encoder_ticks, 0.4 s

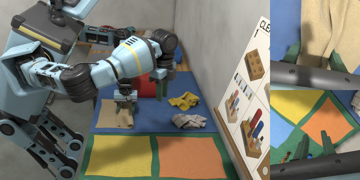R joints 133 49 -86 80 -84 106 66, 568 -357 274, 1 -1 -100, 56 83 -1, 28. L joints 114 -2 -104 87 -93 76 0, 422 -88 17, -1 0 -100, -100 1 1, 58. Torso joints 383. Base. Camera 473 -1208 769, 0 87 -48, 100 0 0
3558,2607,1073,2954,1088,3256,2798,28,3347,2024,868,3042,987,2916,2045,58,383,0,0,2048

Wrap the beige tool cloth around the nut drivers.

3558,2607,1073,2954,1088,3256,2798,28,3345,2027,871,3033,988,2913,2033,54,383,0,0,2048
